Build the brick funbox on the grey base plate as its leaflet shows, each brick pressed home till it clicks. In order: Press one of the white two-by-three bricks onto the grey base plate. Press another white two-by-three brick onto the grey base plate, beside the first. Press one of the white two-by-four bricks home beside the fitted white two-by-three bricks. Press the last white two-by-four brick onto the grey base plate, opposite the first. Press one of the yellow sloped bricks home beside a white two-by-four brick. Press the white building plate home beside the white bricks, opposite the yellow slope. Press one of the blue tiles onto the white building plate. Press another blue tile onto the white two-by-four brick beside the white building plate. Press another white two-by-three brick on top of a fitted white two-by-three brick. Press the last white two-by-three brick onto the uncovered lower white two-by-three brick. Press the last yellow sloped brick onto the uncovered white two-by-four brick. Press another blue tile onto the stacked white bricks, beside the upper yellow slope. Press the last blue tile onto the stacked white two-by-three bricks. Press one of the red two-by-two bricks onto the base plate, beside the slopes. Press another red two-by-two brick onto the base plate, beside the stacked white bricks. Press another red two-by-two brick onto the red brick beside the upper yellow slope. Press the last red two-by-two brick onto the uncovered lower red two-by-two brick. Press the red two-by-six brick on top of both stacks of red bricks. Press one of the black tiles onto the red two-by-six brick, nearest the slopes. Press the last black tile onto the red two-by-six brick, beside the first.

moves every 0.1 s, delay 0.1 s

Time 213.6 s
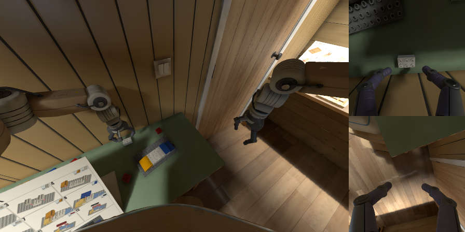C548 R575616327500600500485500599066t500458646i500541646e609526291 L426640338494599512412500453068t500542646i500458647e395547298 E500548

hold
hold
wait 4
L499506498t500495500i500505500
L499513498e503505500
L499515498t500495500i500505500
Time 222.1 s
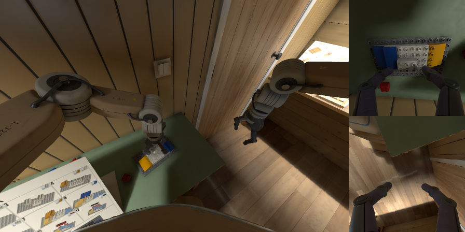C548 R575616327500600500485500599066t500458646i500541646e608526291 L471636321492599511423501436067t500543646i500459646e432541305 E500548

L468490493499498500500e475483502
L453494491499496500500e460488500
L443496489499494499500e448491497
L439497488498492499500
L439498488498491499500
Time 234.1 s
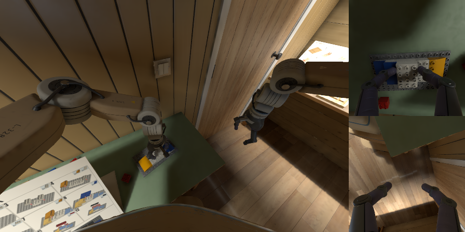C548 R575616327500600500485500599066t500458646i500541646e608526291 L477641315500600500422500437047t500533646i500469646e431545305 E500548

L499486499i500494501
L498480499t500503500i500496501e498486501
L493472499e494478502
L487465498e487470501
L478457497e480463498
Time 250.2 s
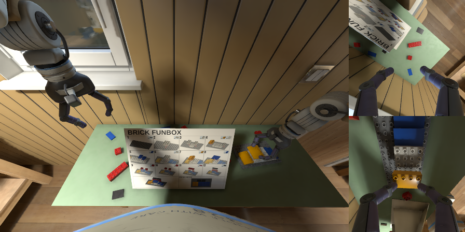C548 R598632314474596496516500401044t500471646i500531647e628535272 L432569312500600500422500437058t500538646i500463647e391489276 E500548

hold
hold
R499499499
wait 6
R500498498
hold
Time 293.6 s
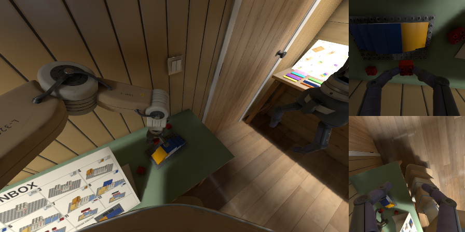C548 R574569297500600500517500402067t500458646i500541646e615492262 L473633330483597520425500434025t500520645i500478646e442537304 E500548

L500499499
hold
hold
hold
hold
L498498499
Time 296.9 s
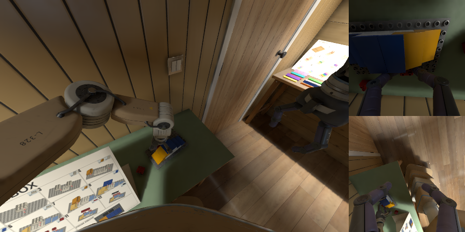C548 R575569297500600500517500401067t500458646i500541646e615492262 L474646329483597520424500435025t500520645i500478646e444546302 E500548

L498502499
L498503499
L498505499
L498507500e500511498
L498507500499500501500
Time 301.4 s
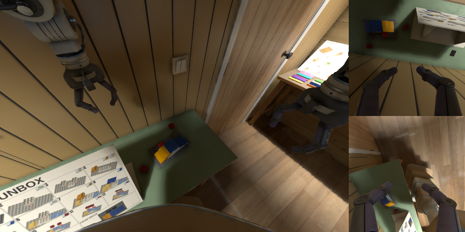C548 R574570297500600500517500402067t500458646i500541646e614492261 L432569327500600500424500435042t500529646i500471646e398490282 E500548

B488526555
B486530564
B484533569
B483536574
B482536576
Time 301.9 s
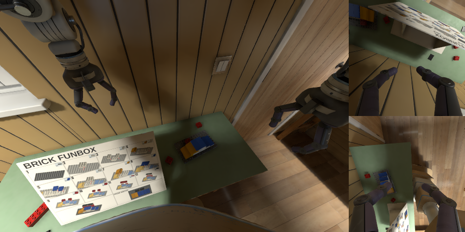C548 R575570297500600500517500401067t500458646i500541646e615492261 L433569327500600500424500435042t500529646i500471646e399490282 E500548

B483534572
B484533569
B486531563
B487527556
B490521544
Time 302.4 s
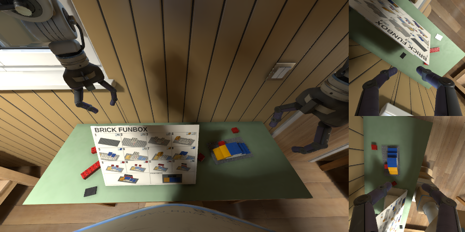C548 R575569297501600500517500401067t500458646i500541646e617492262 L433569327501600500424501435042t500529646i500471646e400490283 E500548

L502498499 B493516532
B496510519
B499504508
B503504510
B506510521
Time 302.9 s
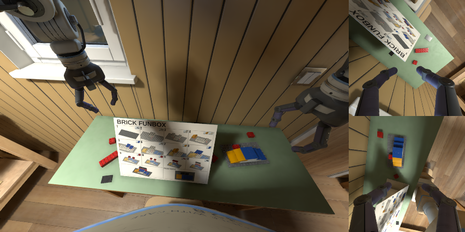C548 R575570297500600500517500401067t500458646i500541646e615492262 L433569327500600500424500435042t500529646i500471646e400490283 E500548

B509516535
B512521546
B515526555
B517531565
B518534571
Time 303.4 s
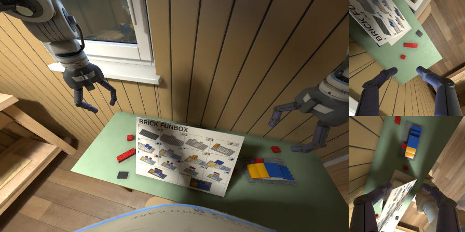C548 R574570297500600500517500402067t500458646i500541646e615492262 L433569327500600500424500435042t500529646i500471646e399490283 E500548

B519536575
B519536575
B519536575
B517533569
B515529561
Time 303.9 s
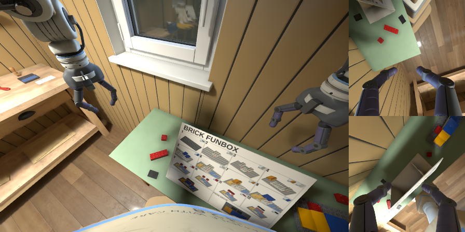C548 R575569297501600500517500402067t500458646i500541646e617492261 L433569327501600500424501435042t500529646i500471646e400490282 E500548

B514526553
B511521543
B508514530
B505508518
hold
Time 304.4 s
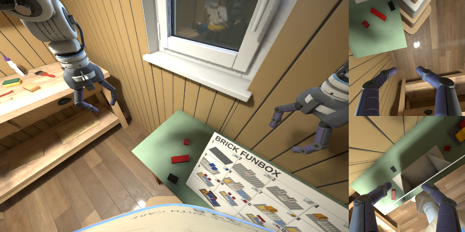C548 R575569296501600500517500402067t500458646i500541646e617492261 L433569327501600500424501435042t500529646i500471646e401490282 E500548

hold
hold
hold
hold
hold
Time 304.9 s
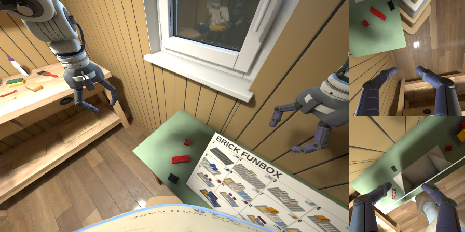C548 R575569297500600500517500401067t500458646i500541646e616492262 L433569327500600500424500435042t500529646i500471646e400490283 E500548

hold
hold
R495505506500498500500t500505500i500495500
R490513515500495500500
R482522525500491500500t500505500i500495500
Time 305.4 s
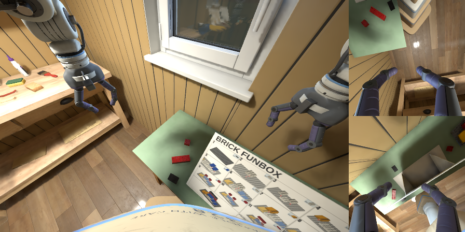C548 R573573300500600500521500402060t500461646i500538646e613492266 L433569327500600500424500435042t500529646i500471646e400490283 E500548

R475530532501488500500t500501500i500498500
R469535533501485500500t500505499i500493499
R465536531501482501500t500503500i500498500
R462537528501479501500t500504500i500495500
R460538525501477501500t500500501i500501501e457518535
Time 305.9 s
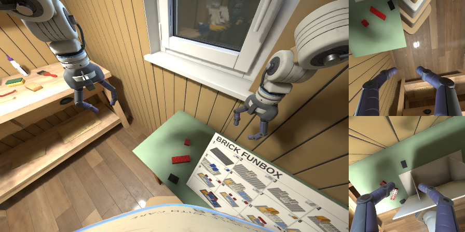C548 R556591317501600499549499413051t500466646i500533646e596499288 L433569327500600500424500435042t500529646i500471646e400490282 E500548

R457538522502476501500
R456538520502475501500t500499500
R456538519501476501500i500501500
R457538518501477501500
R457540517502478501500e454540516
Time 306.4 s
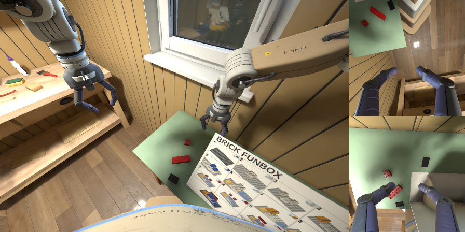C548 R533613329501600499582499442052t500466646i500534647e571513301 L433569327500600500424501435042t500529646i500471646e400490282 E500548

R459542516502479501500e455544511
R464545514501482501500e457547506
R470544512501485501500e462550501
R481537507502490501500e475544499
R492526503502494500500e486532496
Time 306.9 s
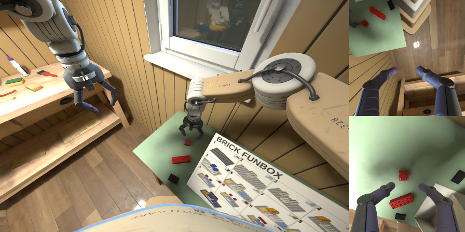C548 R516636336500600499595499469052t500466646i500534647e551537304 L433569327500600500424501435042t500529646i500471646e401490282 E500548

R498513500
R500503499501499501500
R501499499
hold
hold
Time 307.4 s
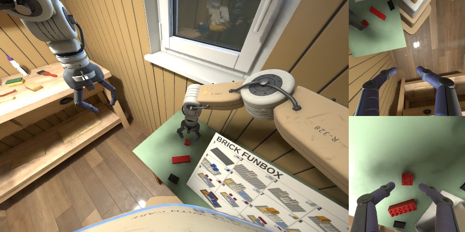C548 R515640337500600500596500472052t500466646i500534647e549541304 L433569327500600500424501435042t500529646i500471646e400490282 E500548

hold
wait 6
R502505498t500505500i500495500
R503512497e497516499
R502515497t500505500i500495500
R502515498t500505500i500494500
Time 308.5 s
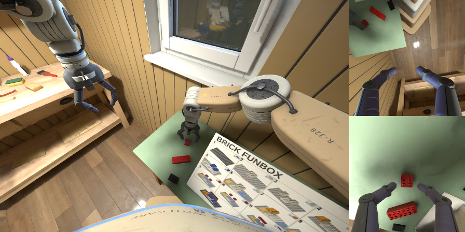C548 R516645337500600500596500472043t500470646i500530647e549545303 L433569327500600500424501435042t500529646i500471646e400490282 E500548

R501511498t500505500i500494500
R501506499t500505500i500494500
R502502499t500505500i500494500
R502500498t500505500i500494500
Rt500505500i500494500
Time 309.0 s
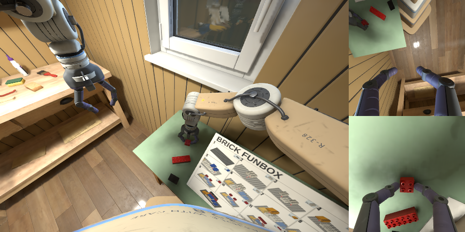C548 R516649337500600500596500472029t500477646i500523647e548548302 L433569327500600500424501435042t500529646i500471646e400490282 E500548

Rt500504499i500493498
R501498498t500514495i500479492
R501494498t500522490i500467483
R501489498t500525488i500465481
R501484498t500525489i500464482
R503479499i500464482
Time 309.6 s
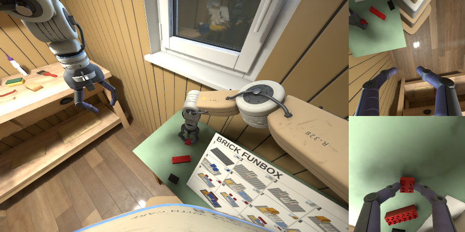C548 R516645336500600500596500472025t500479645i500521646e549545303 L433569327500600500424501435042t500529646i500471646e400490282 E500548

R511475498500499500500
R522473498500498500500
R537478497499497500500
R551485493499495500500e549486503
R555489483499494500500e556489498
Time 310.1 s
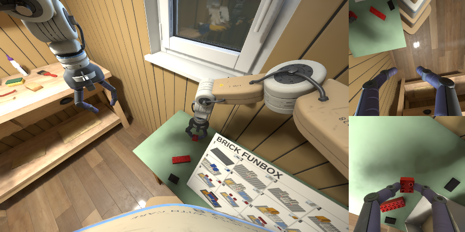C548 R531634335500600500597500477025t500479645i500521646e568535306 L433569327501600500424501435042t500529646i500471646e400490282 E500548

R552490474499495500500
R547491467500495500500
R540492464500495499500
R529494470499496499500
R518496480
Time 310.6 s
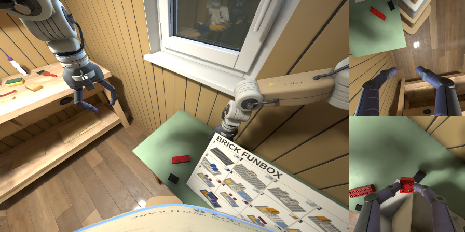C548 R553629320500600501599500486025t500479645i500521646e594529300 L433569327500600500424501435042t500529646i500471646e400490282 E500548

R509498489
hold
hold
hold
hold
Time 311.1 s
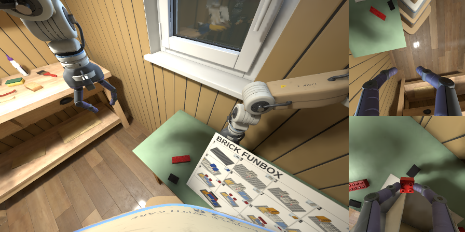C548 R556629317500600500599500486025t500479645i500521646e596529299 L433569327500600500424500435042t500529646i500471646e400490282 E500548

hold
R499498499
hold
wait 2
R500499499 B498497497
B493489486
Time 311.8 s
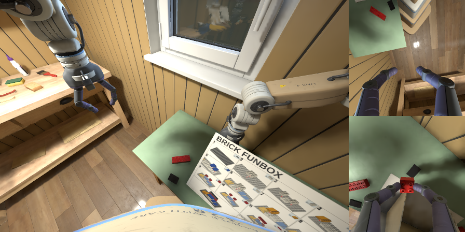C548 R556629317501600500599499486025t500479645i500521646e596529299 L433569327501600500424501435042t500529646i500471646e401490282 E500548

B487479472
B480469460
B475462452
B473458448
B473459448
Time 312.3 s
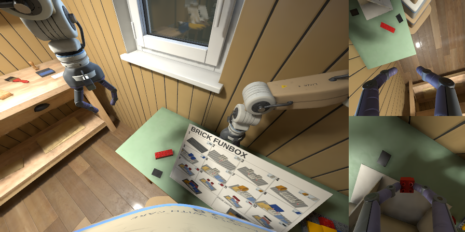C548 R556629317500600500599500486025t500479645i500521646e596529298 L433569326500600500424500435042t500529646i500471646e400490282 E500548

B476464454
B481471463
B488482477
B495491489
B496489488
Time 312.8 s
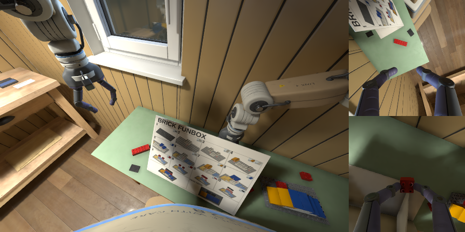C548 R554629318500600500599500486025t500479645i500521646e594529300 L432569327500600500424500435042t500529646i500471646e399490283 E500548

B493479476
B489468463
B486459453
B483454447
B483455447
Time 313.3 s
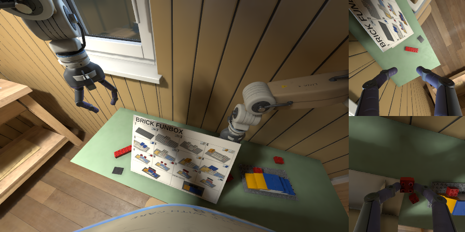C548 R556629317500600500599500486025t500479645i500521646e596529298 L434569326500600500424500435042t500529646i500471646e400490282 E500548

R496498499500499500500 B486460453
R495498500 B489467462
B493479476
hold
hold
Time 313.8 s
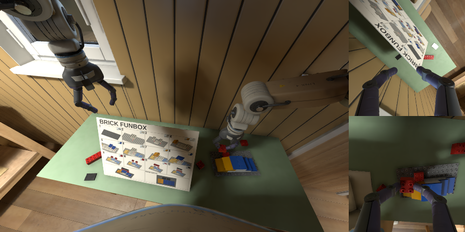C548 R554629318500600500599500487025t500479645i500521646e593529300 L432569327500600500424500435042t500529646i500471646e398490283 E500548

hold
hold
hold
hold
hold
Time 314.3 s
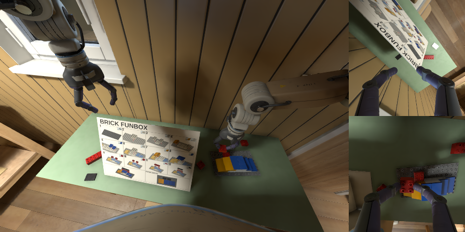C548 R555629318500600500599500487025t500479645i500521646e596529299 L433569327500600500424500435042t500529646i500471646e400490282 E500548

hold
R507497498500499500500
R517496498500497500500
R531496497500495500500
R542498496500494500500
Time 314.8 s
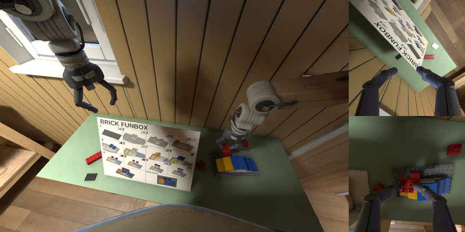C548 R563628317500600500600500491025t500479645i500521646e602528295 L433569327500600500424501435042t500529646i500471646e400490282 E500548

R546502496500494500500
R544506496500494500500e530508479
R529510497500495500500e518512487
R516512498500496499500e508511495
R505507499
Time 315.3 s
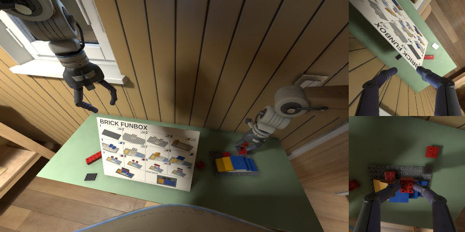C548 R581632316500600500600500501025t500479645i500521646e614532287 L433569327500600500424500435042t500529646i500471646e400490282 E500548

hold
hold
hold
hold
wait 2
R500505500
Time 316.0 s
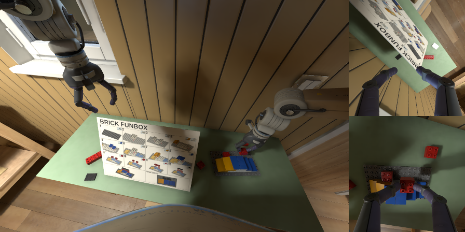C548 R581633316500600500600500501025t500479645i500521646e614532287 L433569327500600500424500435042t500529646i500471646e400490282 E500548

R500512501
R500515499e500516501 Le502501502
R500514497
R501514497
R500513499
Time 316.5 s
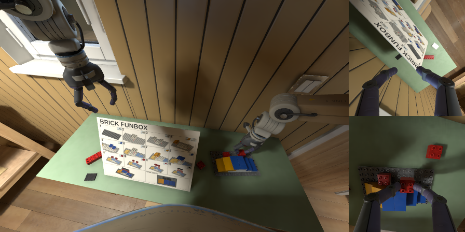C548 R582640316500600500600500501025t500479645i500521646e614539288 L433569327500600500424500435042t500529646i500471646e400490282 E500548

R499510499
R499507499
R499504499
R500503499
hold
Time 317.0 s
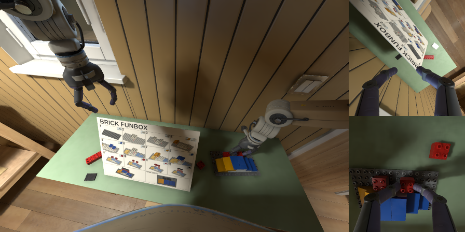C548 R582646316501600500600499501025t500479645i500521646e613541288 L433569327500600500424500435042t500529646i500471646e400490282 E500548

hold
R499499499
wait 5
R500499498
hold
hold
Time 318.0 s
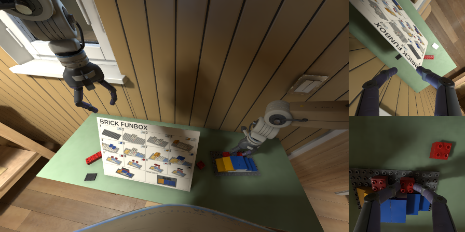C548 R582646316500600500600500501025t500479645i500521646e613541288 L433569327500600500424500435042t500529646i500471646e400490282 E500548

R500500498
R500502498
R500503498
R500505498
R500507498500500501500
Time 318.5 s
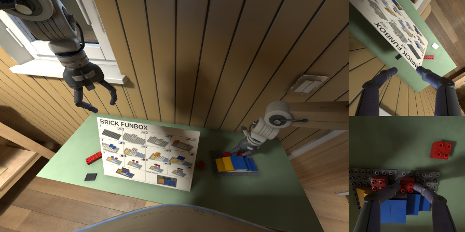C548 R582647316500600500600500501025t500479645i500521646e613542288 L433569327500600500424501435042t500529646i500471646e400490283 E500548

R500507498500500502500
R500507498500500502500
R500507498500500499500
R500506498500500496500
R500502498
